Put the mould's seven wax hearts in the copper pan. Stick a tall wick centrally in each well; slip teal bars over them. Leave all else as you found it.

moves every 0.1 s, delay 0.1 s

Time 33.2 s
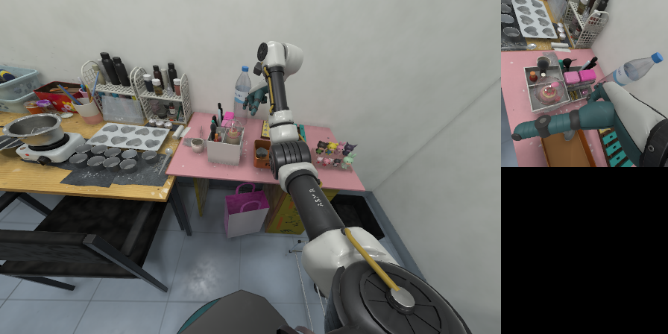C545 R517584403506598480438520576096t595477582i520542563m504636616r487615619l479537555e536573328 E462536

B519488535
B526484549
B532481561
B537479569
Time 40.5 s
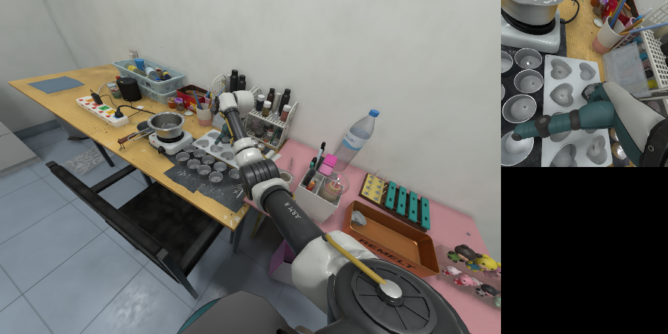C545 R492624404507596472458528586096t595477582i520542563m503636616r488604622l479537555e518586321 E462536

R503490498501499500500m505505497
R506482498502497500500m504505496
R512472498504493500500m503506496
R517464498506490499500m502506496
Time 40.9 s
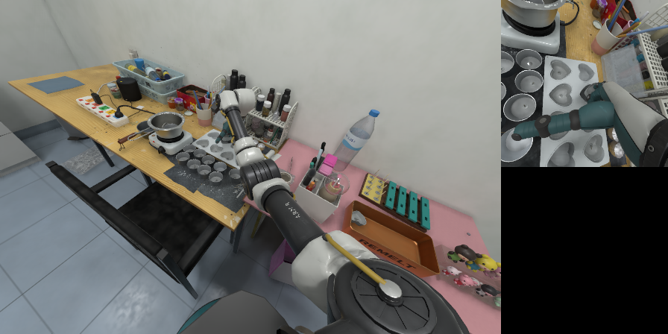C545 R493621404508596474456527586096t595477582i520542563m505635617r488604622l479537555e519586321 E462536

R521458498507487499500m500506496
R524453498509486498500m499506496
R525450497509484498500m499505496
R524451496509484498500
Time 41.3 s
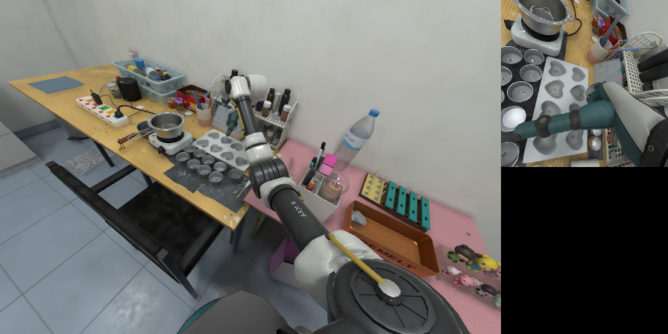C545 R502603404513598487441518578096t595477582i520542563m503636616r488604622l479537555e527585323 E462536

R520454496509486499500m502504497
R515458495508488499500m503504497
R510466495505491499500m505505497
R506475496503493499500m505504497
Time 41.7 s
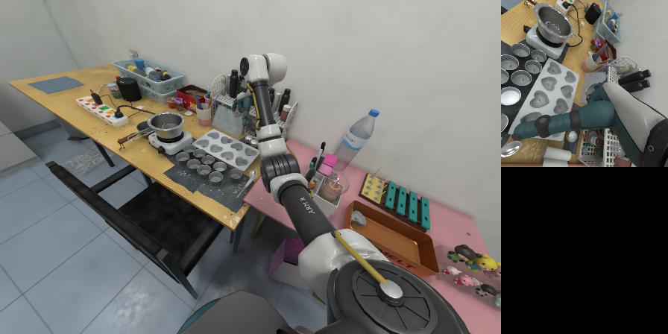C545 R509588404516599500428512568096t595477582i520542563m503636616r488604622l479537555e532582325 E462536

R503487498
R501494498501499500500m503505496
Rm501505496
Rm500505497
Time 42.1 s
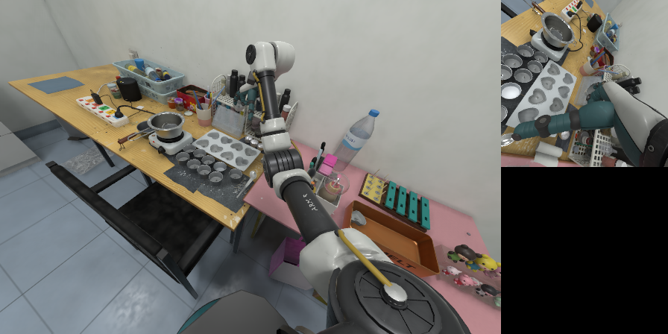C545 R511581403517598504424510564096t595477582i520542563m506635616r488604622l479537555e533579326 E462536

Rm499504497
Rm498504498
B498501496
Rm500503498 B494503485
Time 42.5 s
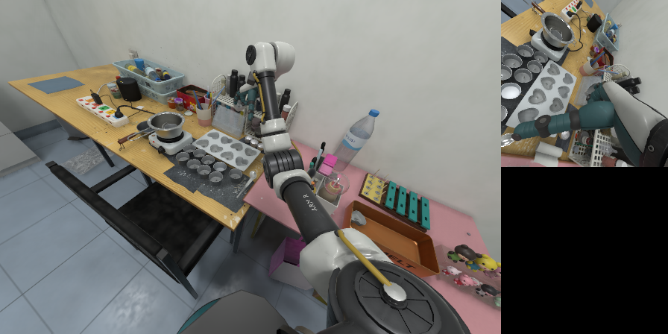C545 R511581403517598504424510564096t595477582i520542563m503635616r488603622l479537555e533580326 E462536

Rm503504497 B488506470
Rm505505497 B482509455
B477512443
Rm505506496 B473514435
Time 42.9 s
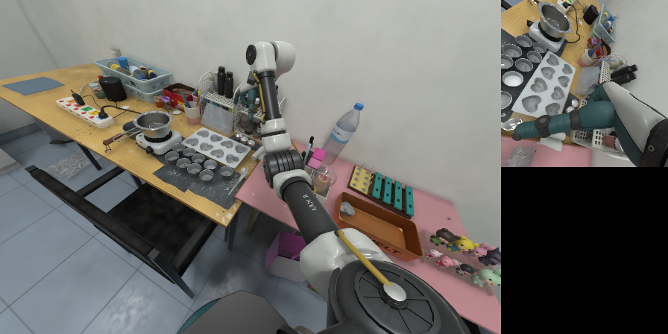C546 R511582403517598504424511564096t595477582i520542563m503635617r488603622l479537555e534580325 E462536

Rm504505496 B470516428
B470517425
Rm502505496r499495501 B471516425
Rm500506496 B472515429
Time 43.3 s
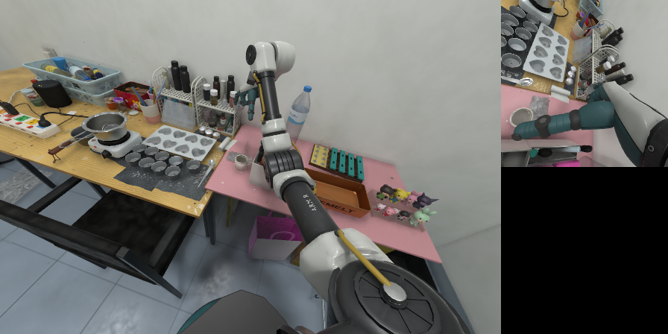C546 R511581403517598504424510564096t595477582i520542563m506635617r488604622l479537555e532580326 E462536

Rm499506496 B475514437
Rm498506496 B479512447
B483508459
B489505474
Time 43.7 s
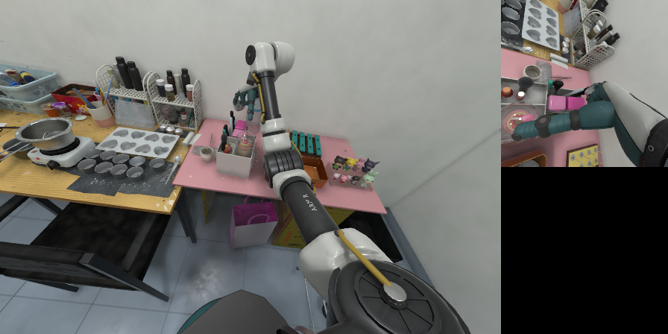C545 R511581404517598504424510564096t595477582i520542563m503636616r488603622l479537555e532580327 E462536

R500499500m503505496
Rm505505496
hold
Rm505504497
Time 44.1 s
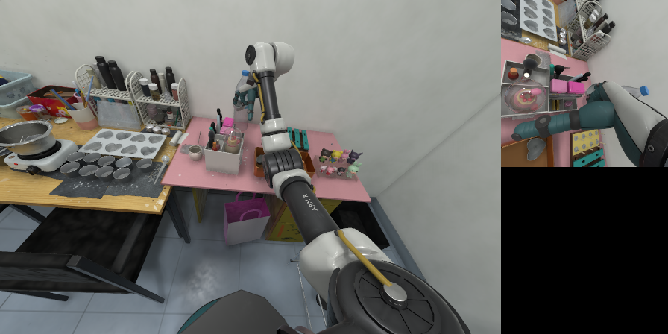C545 R511582404517599505424510564096t595477582i520542563m503636616r488604622l479537555e532579327 E462536

Rm504504498
Rm503503498
Rm501503498
Rm500505497
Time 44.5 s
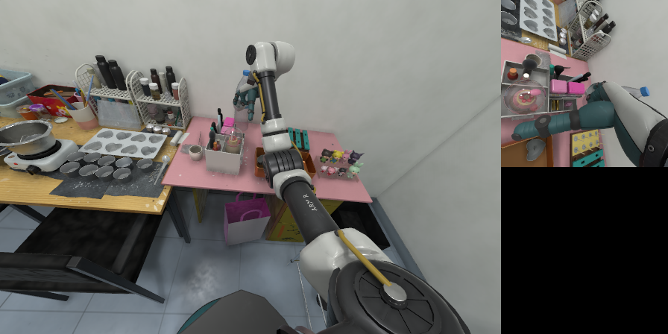C545 R511581403517598504424510564096t595477582i520542563m506635617r488604622l479537555e533580326 E462536

Rm498505497
Rm498506496
hold
Rm501506496
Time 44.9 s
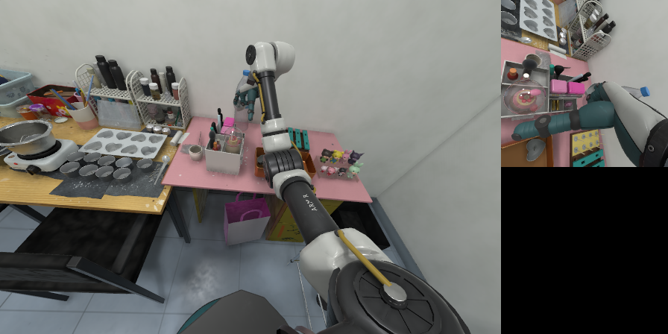C545 R511581403517598504424510564096t595477582i520542563m503635617r488603622l479537555e533580326 E462536

Rm504506496
R501499498m505505496
R506501496499498500500
R513504493499495500500m505504496
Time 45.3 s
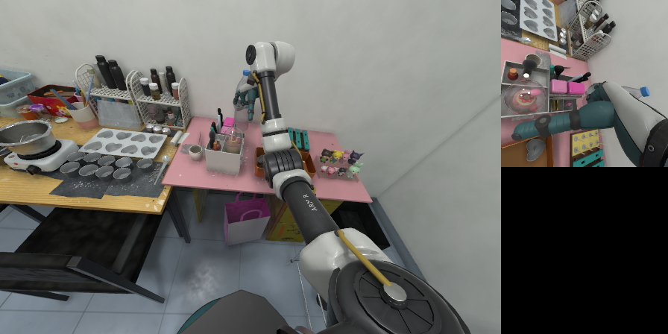C545 R511581403517598504424510564096t595477582i520542563m503636616r488604622l479537555e533580326 E462536

R522508489498491499500m504505497
R530512485496488498500m503504498
R537516481495485498500m501503498
R540519479495484498500m499505497
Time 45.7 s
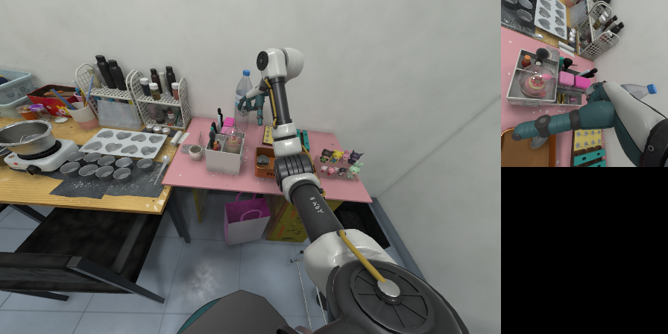C545 R519585400518598503417513555096t595477582i520542563m506635617r488604622l479537555e543582326 E462536

R542522477494483498500m498506496
R541523476494483498500m498506496
R540523476494482497500
R539522475494482497500m501505496
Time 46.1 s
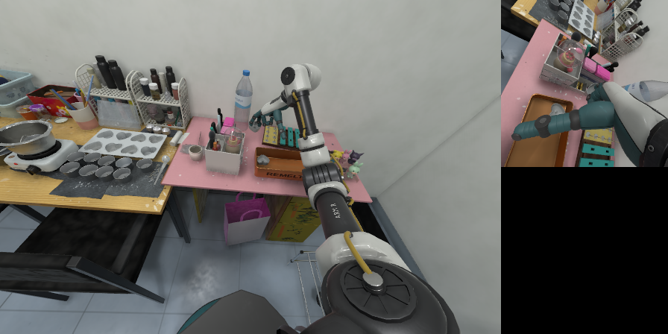C545 R535594391521598500408519533096t595477582i520542563m502636616r488603622l479537555e564585321 E462536

R538520475493483497500m504504497
R537518475493484497500m505504497
R534516477494485498500
R529513479495486498500m505505496
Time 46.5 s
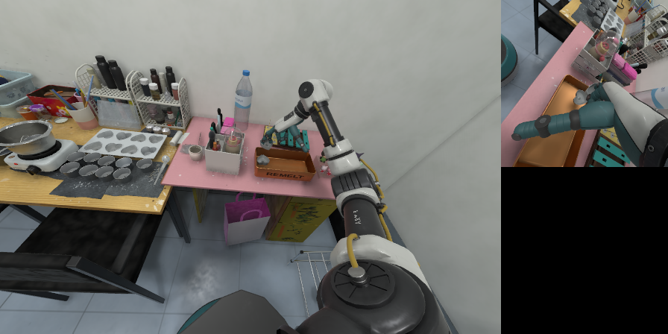C545 R551603382526597497404526508096t595477582i520542563m504636616r488603622l479537555e583580314 E462536

R521509484497490499500
R514507489498494499500m503505497
R507503493499497499500m501504497
R502500496499499500500m500504497
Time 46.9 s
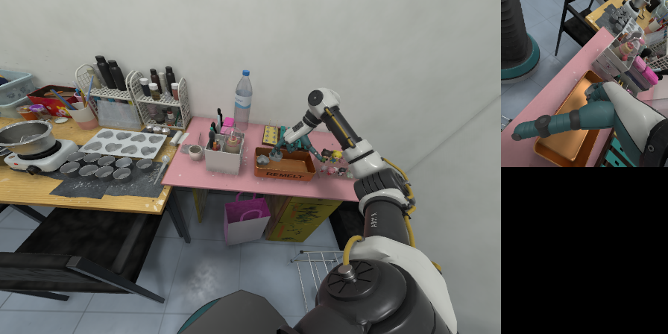C545 R560608376528596497404528492096t595477582i520542563m506635616r488604622l479537555e592574309 E462536

R500498498m499505497
Rm498504498
hold
Rm500504497
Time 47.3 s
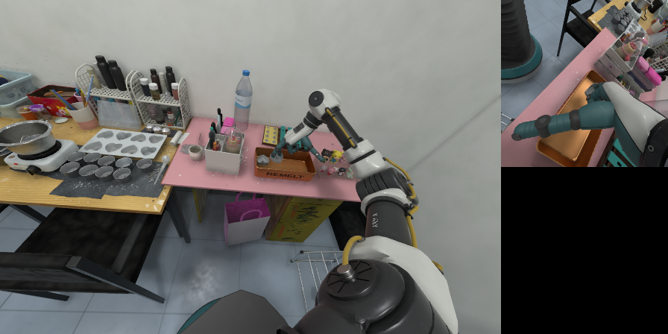C545 R561609375528596496404528491096t595477582i520542563m503636616r488603622l479537555e593573309 E462536

Rm502505497
R500505498m504505496
R500513498m505506496
R501522498m505505496
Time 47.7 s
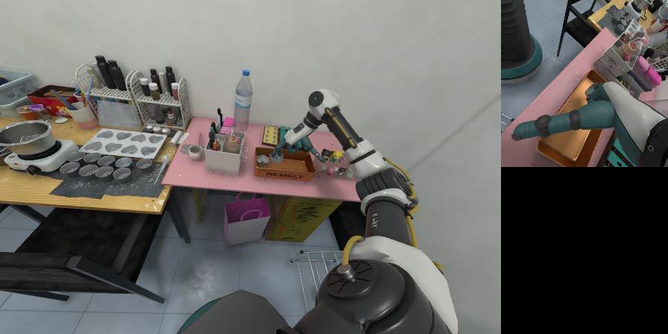C545 R561610375528596496404528491096t595477582i520542563m503636616r488603622l479537555e593574308 E462536

R500526498
R500527498
R500524498
R500518499m502505497
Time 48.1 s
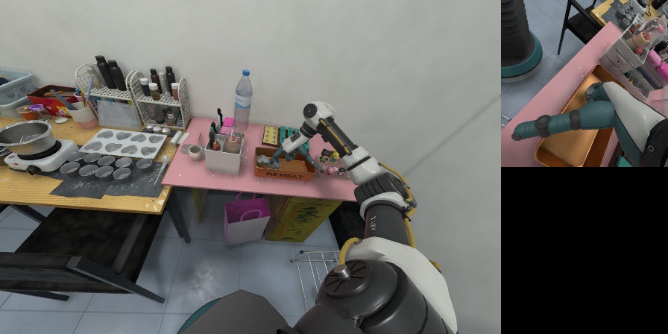C545 R561620375528596496404528491096t595477582i520542563m505635616r488604622l479537555e593577307 E462536

R500512498m501505497
R499505498m500505497
Rm499506496
hold
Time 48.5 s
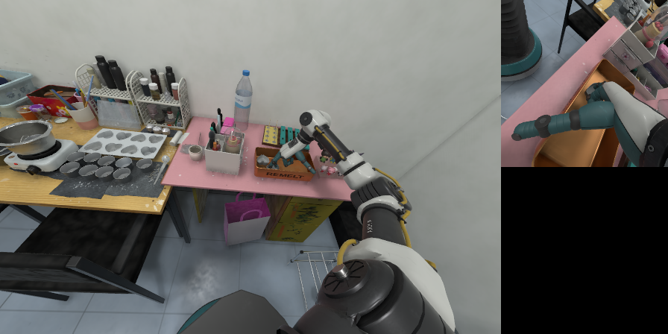C545 R561626375528596496404528491096t595477582i520542563m504636616r488604622l479537555e592580306 E462536

hold
Rm503504497
Rr499506498
hold
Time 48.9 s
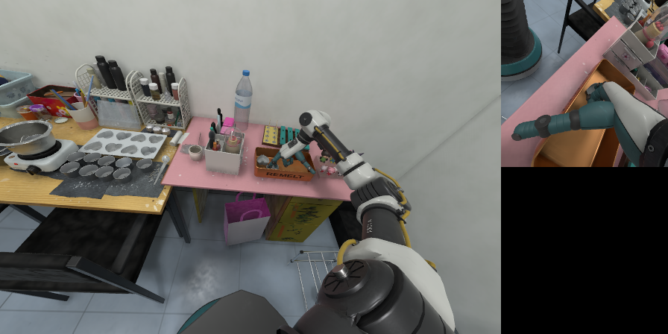C545 R561626375528596496404528491096t595477582i520542563m503636616r488604622l479537555e592580306 E462536

Rr499507498
Rm501502498r499506498
Rm501502498r499506498
Rr500503499
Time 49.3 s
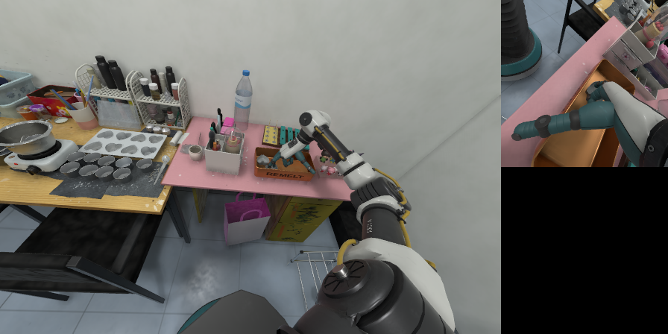C545 R561626375528596496404528491096t595477582i520542563m505640613r487612619l479537555e592580306 E462536

hold
hold
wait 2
Rm499502499r499505498
Rm498501500
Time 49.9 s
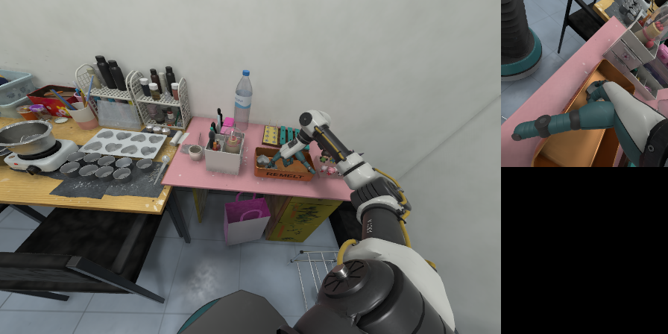C545 R561626375528596496404528491096t595477582i520542563m506641612r487615618l479537555e592580306 E462536

Rr499505498
Rr500503499
Rr500502499
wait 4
R502498499
R503496499
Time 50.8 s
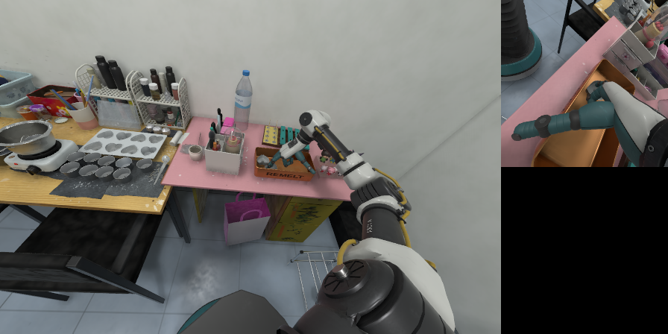C545 R561626375528596496404528491096t595477582i520542563m504642612r486622615l479537555e592580306 E462536

R503491499
R501486499
R498483500501501500500
R494481503501502501500
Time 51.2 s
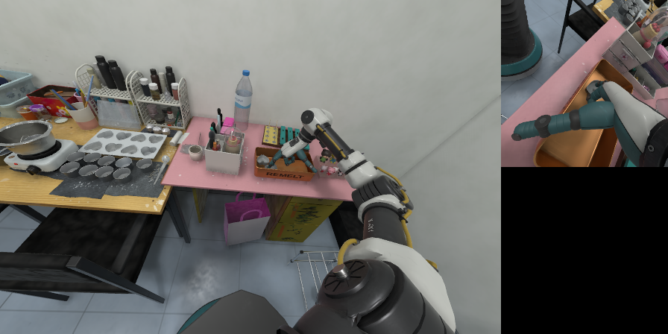C545 R562624376528596496404528491096t595477582i520542563m504642612r486622615l479537555e593579307 E462536

R487478509501506502500
R480475515501510503500
R473471521502513504500
R468468523502515505500
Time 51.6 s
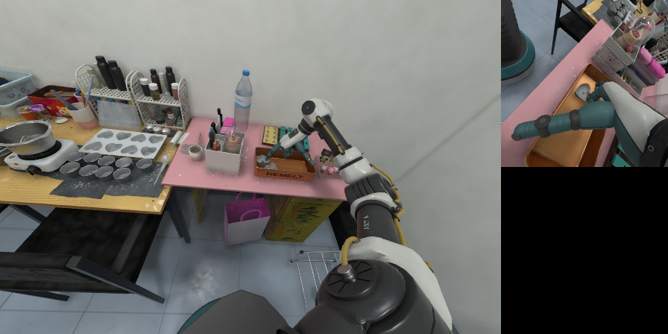C545 R557616380525597495403525499096t595477582i520542563m504642612r486622615l479537555e587581310 E462536

R464466522503516505500
R463466519503516505500
R463465516503516505500
R462465513503516506500
